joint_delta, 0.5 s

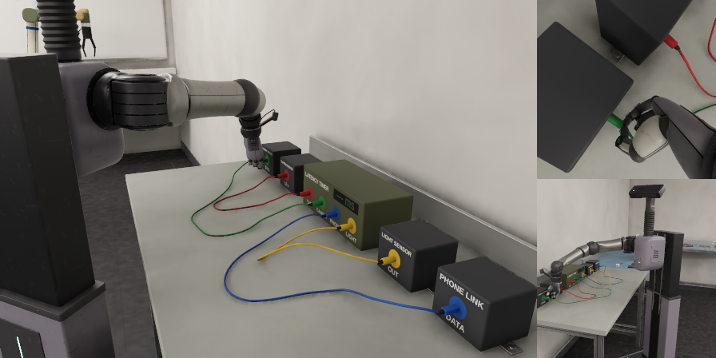R joints 85 20 74 49 94 66 -1, 661 -108 860, 63 32 -71, -58 -41 -70, 0, tips 13 33 90, 16 46 92, 6 38 53, -8 35 47. Torso joints 784. Base. Camera -583 -709 1292, 86 39 -33, 41 -91 -1

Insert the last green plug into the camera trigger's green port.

R508512493538487496534501t503509495i502488494m500500500r500500500 B500500499
